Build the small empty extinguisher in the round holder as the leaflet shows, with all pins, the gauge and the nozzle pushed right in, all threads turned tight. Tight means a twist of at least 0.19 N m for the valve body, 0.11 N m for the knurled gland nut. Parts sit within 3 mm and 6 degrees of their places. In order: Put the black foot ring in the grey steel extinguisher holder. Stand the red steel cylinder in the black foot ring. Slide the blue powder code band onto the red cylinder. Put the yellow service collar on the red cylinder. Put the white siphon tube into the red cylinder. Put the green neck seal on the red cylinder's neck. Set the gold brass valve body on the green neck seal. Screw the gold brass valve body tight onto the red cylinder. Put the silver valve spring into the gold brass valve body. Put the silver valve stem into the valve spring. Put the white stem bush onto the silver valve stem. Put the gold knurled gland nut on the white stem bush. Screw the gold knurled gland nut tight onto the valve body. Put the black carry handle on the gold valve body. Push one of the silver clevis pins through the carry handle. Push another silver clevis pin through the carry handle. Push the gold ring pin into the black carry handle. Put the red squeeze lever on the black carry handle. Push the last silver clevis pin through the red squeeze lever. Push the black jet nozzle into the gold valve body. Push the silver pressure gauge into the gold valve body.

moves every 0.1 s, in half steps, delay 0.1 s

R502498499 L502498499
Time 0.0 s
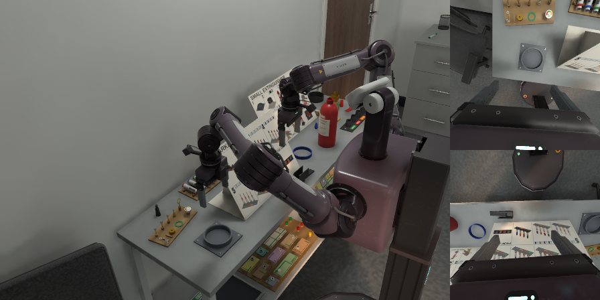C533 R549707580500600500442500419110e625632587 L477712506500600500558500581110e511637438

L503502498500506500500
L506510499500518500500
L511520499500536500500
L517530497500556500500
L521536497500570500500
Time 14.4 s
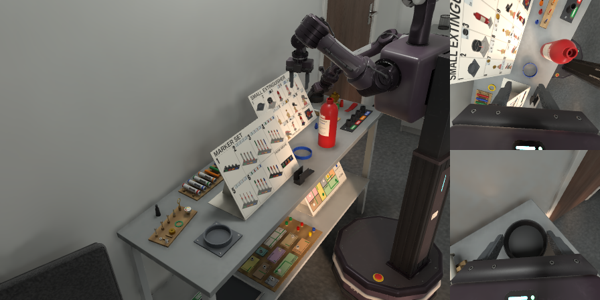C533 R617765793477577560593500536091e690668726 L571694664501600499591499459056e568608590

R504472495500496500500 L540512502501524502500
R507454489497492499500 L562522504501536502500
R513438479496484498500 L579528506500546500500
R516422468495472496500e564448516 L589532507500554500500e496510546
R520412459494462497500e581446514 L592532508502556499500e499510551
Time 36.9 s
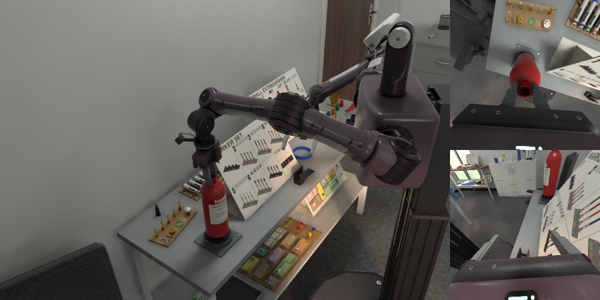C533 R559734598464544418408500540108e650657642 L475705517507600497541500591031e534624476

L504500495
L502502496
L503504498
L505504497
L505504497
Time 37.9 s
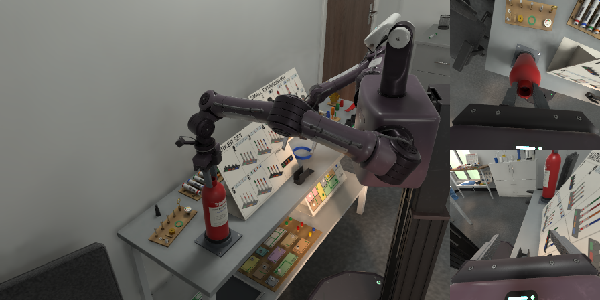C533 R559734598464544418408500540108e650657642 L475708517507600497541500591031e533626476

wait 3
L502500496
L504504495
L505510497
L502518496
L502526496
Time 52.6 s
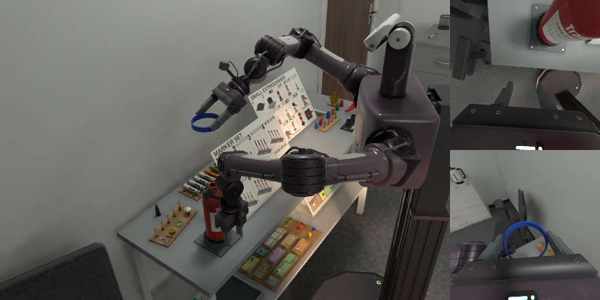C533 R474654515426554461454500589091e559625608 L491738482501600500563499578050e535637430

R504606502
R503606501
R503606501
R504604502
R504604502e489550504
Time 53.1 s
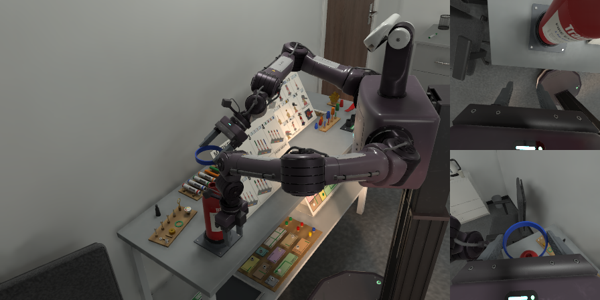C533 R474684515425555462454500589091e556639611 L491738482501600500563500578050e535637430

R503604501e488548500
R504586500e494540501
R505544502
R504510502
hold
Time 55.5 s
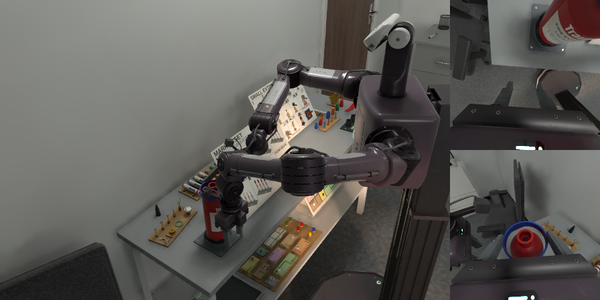C533 R474714516425555462454500589091e553653612 L491738482501600500563500578050e535637430

R504514502
R504520502
R503518501
R503512501
R503508501
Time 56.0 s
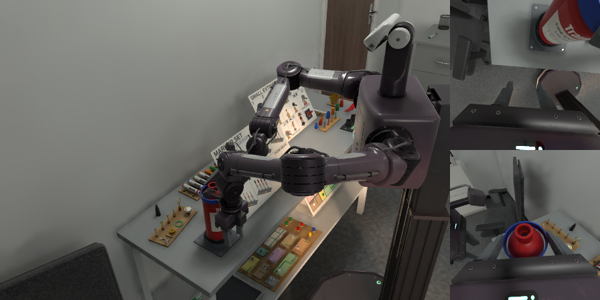C533 R474718516425554462454500589091e553656611 L491738482501600500563500578050e535637430

R502508503
R501516502
R503528501
R503546501
R503560501e493526488
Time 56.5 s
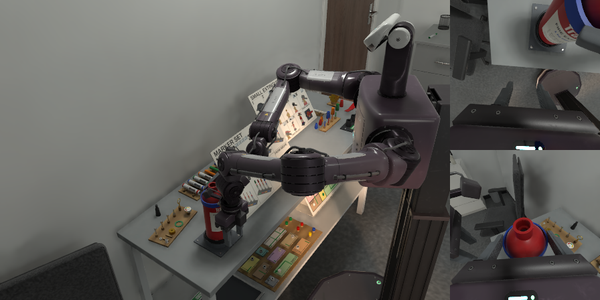C533 R474723516426555462454500589091e553658611 L491738482501600500563500578050e535637430

R503566501e493530483
R503568501e494532485
R502568503
R503568501
R503568501
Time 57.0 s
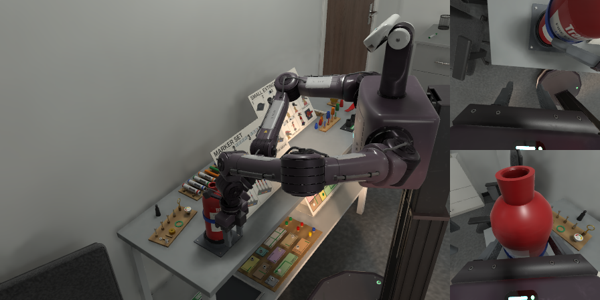C533 R474743516426555462454500589091e551668606 L491738482501600500563500578050e536637430

R503566501
R504556502
R503542501
R501526502
R503514501
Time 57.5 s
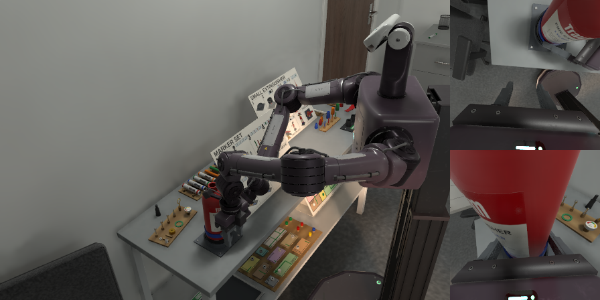C533 R474759516425555462454500589091e551676601 L491738482501600500563500578050e536637430

R503506501
R503502501
hold
hold
R504500502500500500517
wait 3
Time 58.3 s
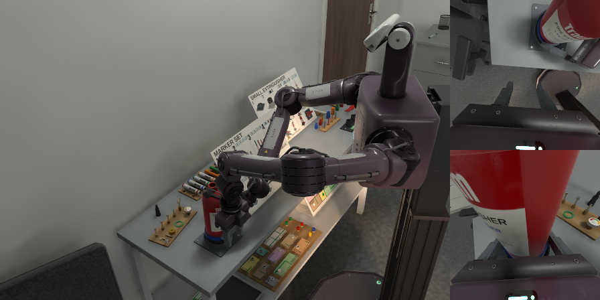C533 R474760516425554461454500589091e551677601 L491738482501600500563499578050e535637430

hold
hold
R504496502
R509492504
R519486510
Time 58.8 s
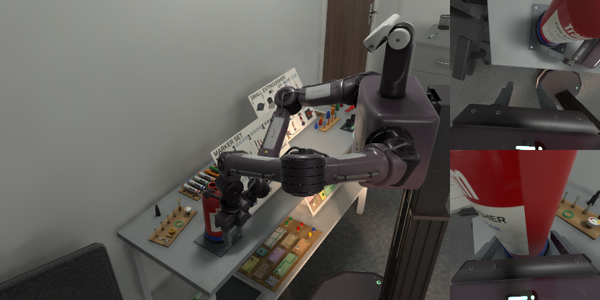C533 R475760517425554462454500589108e551677602 L491738482501600500563499578050e535637430

R528478514
R533474518
R538474518
R531478515
R522484511e505486513
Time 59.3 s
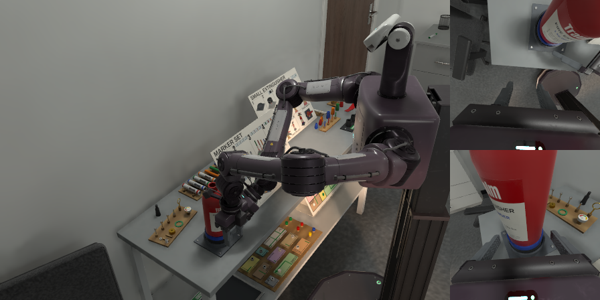C533 R482755521425554462454500589108e554673608 L491738482501600500563500578050e536637430

R513492507e499488503
Re500498500
hold
hold
hold
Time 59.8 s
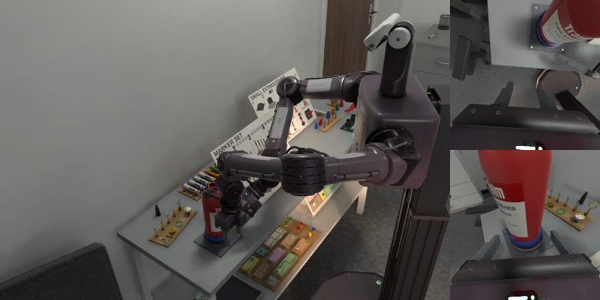C533 R484753522425554462454500589108e554671611 L491738482501600500563500578050e535637430

R506482506500500500460
R507464512500500500460
R512442521500500500460
R517422530
R518406536e530442550
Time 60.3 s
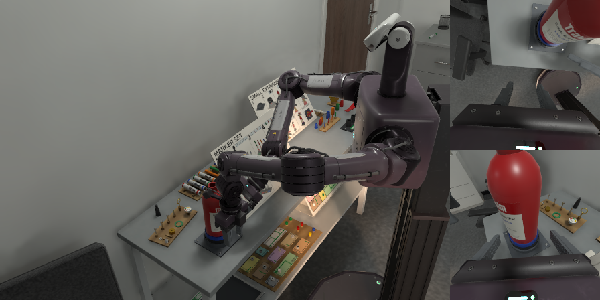C533 R486744525426555462454500589100e556667615 L491738482501600500563499578050e535637430

R519402538500500500473e534442548
R518402540e542446545
R517404543e548450544
R518406547e554454543
R516408553e560458542
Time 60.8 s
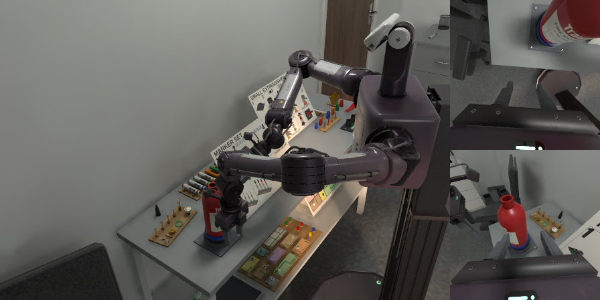C533 R491715537425554461454500589066e571649631 L491738482501600500563500578050e535637430

R516410560e567464541
R514416566e573472539
R512426574502498499500e575482536
R509432580504498500500
R505444589511494499500
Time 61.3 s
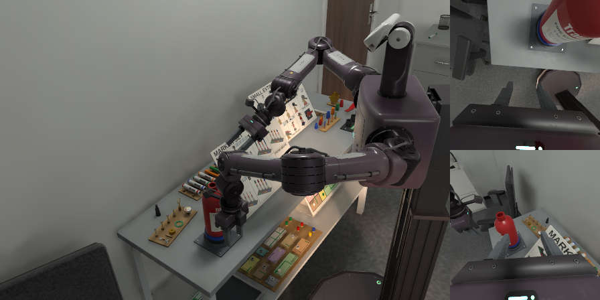C533 R493693556426555462453499588066e591643643 L491738482501600500563500578050e535637430

R501460596519490496500
R497474600522486494500
R492488603526482492500
R489500603527478491500e512488500
R487508604528476489500
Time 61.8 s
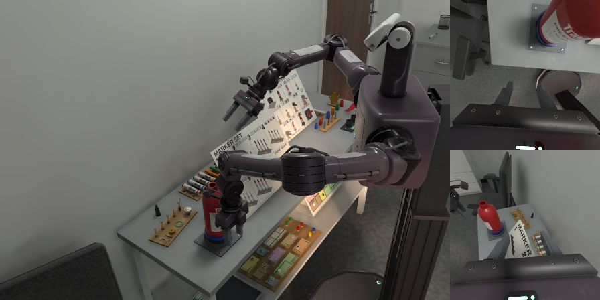C533 R491688584434566464440483578066e603642646 L491738482501600500563500578050e535637431

R489516603527474487500
R490524600525470484500
R493534598525466479500
R497538596523464476500
R504548592519460473500
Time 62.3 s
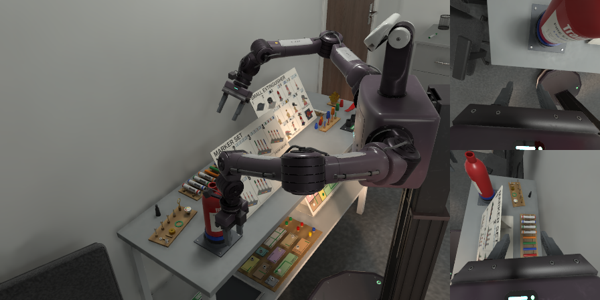C533 R488696613458584465416480551066e593637642 L491738482501600500563500578050e535637431

R511556585517458472500e401464443
R520566576512462473500
R524574567510468476500
R526584554507476484500
R528590542506484490500
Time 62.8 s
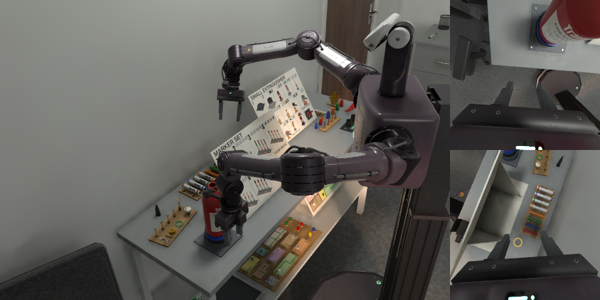C533 R491713632489593465402496521066e574633630 L491738482501600500563500578050e535637430

R529596532503492494500
R529598523
R528600517
R527600512
R526600509
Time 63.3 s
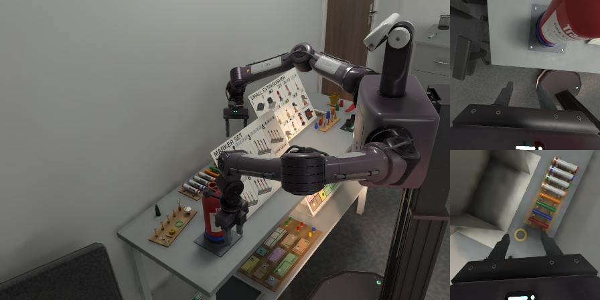C533 R499743640495594466401500516066e570648631 L491738482501600500563500578050e535637430

R524596505
R520580503
R516560500
R511532499
R506512499
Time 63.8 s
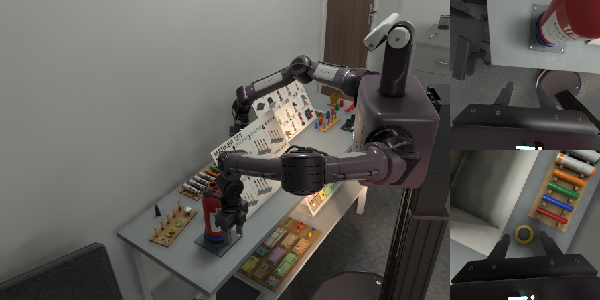C533 R503763641494594466401500516066e570659631 L491738482501600500563500578050e535637430

R503502498
hold
hold
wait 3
R502496495
hold
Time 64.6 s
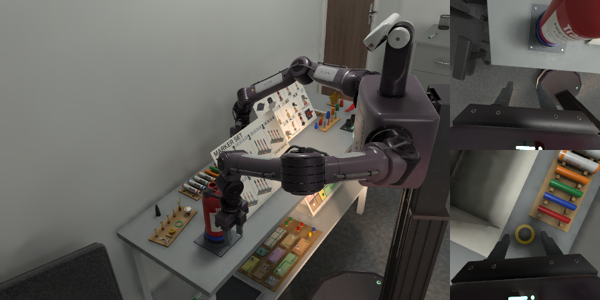C533 R503763641494594466401500516066e570659631 L491738482501600500563500578050e535637430

hold
hold
R504504495
R503512494
R502520492
R501526490
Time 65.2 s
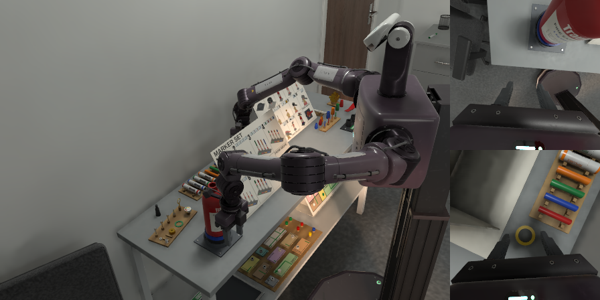C533 R503765640494594466401500516066e570660631 L491738482501600500563500578050e535637430

R502526492
R503522494
R502512495500498500500
R502506496
hold
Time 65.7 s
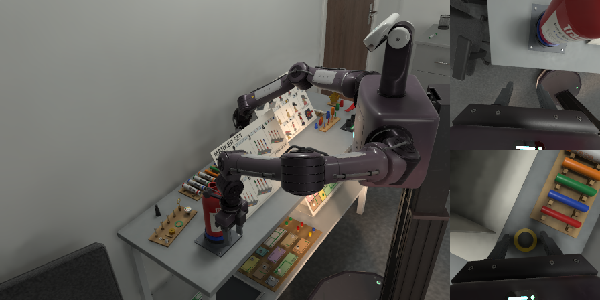C533 R503772639495594466401500515066e568665629 L491738482501600500563500578050e535637430

hold
hold
R503496498500502500460
R503496498500500500460
R503498498500500500460
hold
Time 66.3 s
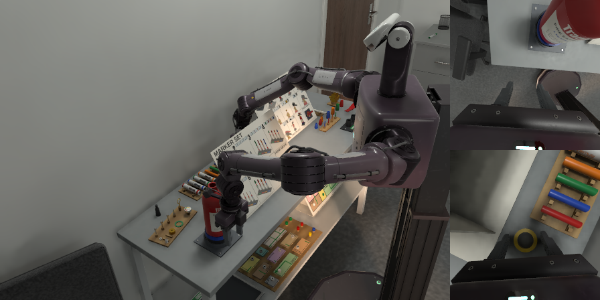C533 R503772639495594466401500515066e568665629 L491738482501600500563500578050e535637430

hold
R503496498500500500460
R503496498500500500490
R502498499501500502490
R501494497501500502490
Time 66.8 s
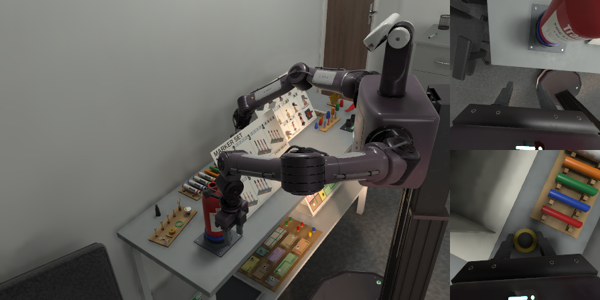C533 R503772639495594466401500516049e568665629 L491738482501600500563500578050e535637430

R502488496
R502472495
R497456490
R492438482
R486422471
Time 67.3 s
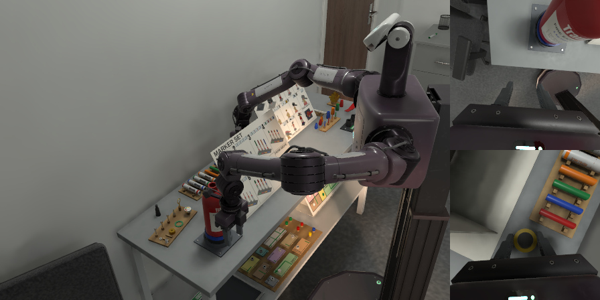C533 R502766638494594466401499516049e569661631 L491738482501600500563500578050e535637430

R478410464
R474406457
R471408452
R464412449500500500500
R457420444501504506500
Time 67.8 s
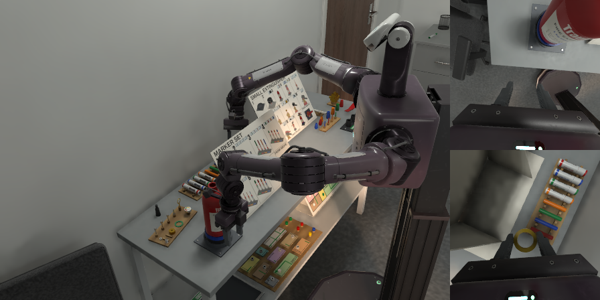C533 R496743628494594466401499516049e570647631 L491738482501600500563500578050e535637430

R449428439503508514500
R443440436507514524500
R436448431509520532500
R431452426508522535500
R434452425504522532500
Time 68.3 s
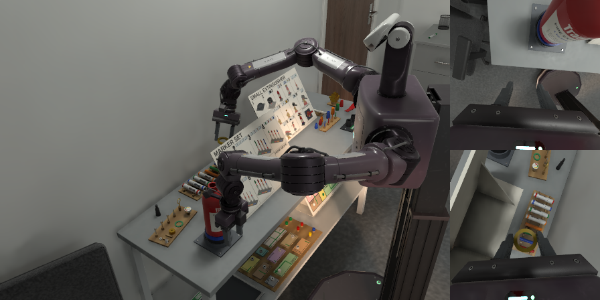C533 R479724609471592473406479527049e573640632 L491738482501600500563500578050e535637430

R444450421501518522500
R456442419500514512500
R470436418498510504500
R483434418495506496500
R492434417493502488500
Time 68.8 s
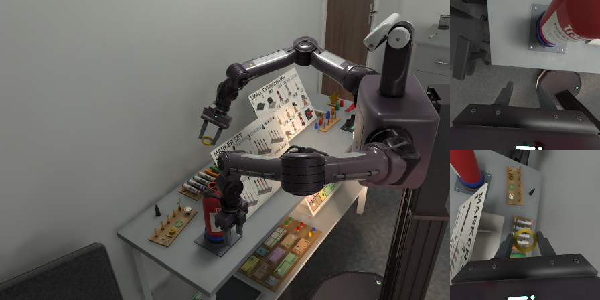C533 R466709587456587478415467540049e567636625 L491738482501600500563500578050e535637430

R499438413492500482500
R505446407493498479500
R511454402493498476500
R515466397492498474500
R517478396492496477500
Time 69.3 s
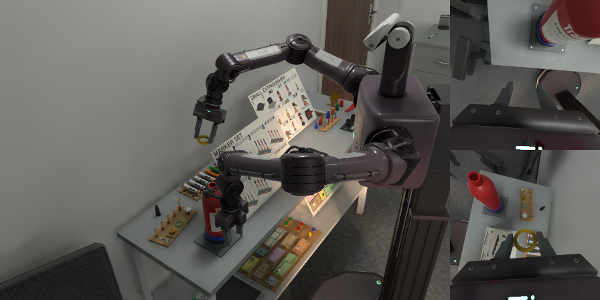C533 R467694562474593473410487542049e556628605 L491738482501600500563500578050e535637430

R517492396495496482500
R518506398496498489500
R519520400497498495500
R518532402
R516540411500500500500
